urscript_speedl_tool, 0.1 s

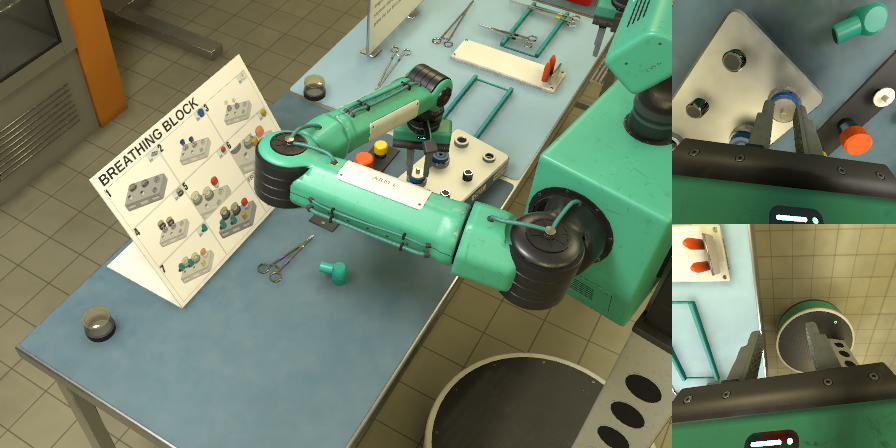R 602 977 1375, 0 100 0, 92 0 -39, 49. L 167 1073 1109, 0 100 0, -99 0 14, 22. Base. Camera 1158, 0 75 67, 100 0 0

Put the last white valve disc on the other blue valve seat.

speedl(in_tool([0.000, 0.000, 0.000, 0.00, 0.00, 0.00]), a=5) # right
rq_move(142) # right
speedl(in_tool([-0.006, 0.003, -0.017, 0.00, 0.03, 0.09]), a=5) # left
rq_move(175) # left
set_base([0.000, 0.000, 0.00])
